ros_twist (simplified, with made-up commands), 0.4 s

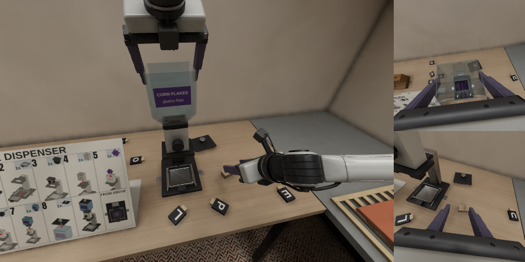R 485 -217 138, 68 14 -72, 21 -98 0, 58. L 567 -24 439, 56 1 -83, 2 -100 0, 120. Base. Camera 156 -16 560, 79 -15 -59, -19 -98 0

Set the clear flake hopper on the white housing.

right_twist: {linear: {x: 0.000, y: 0.000, z: 0.000}, angular: {x: 0.00, y: 0.00, z: 0.00}}
right_gripper: {position: 0.058}
left_twist: {linear: {x: -0.001, y: 0.001, z: -0.017}, angular: {x: 0.01, y: 0.02, z: 0.00}}
left_gripper: {position: 0.110}
cmd_vel: {linear: {x: 0.000, y: 0.000}, angular: {z: 0.000}}
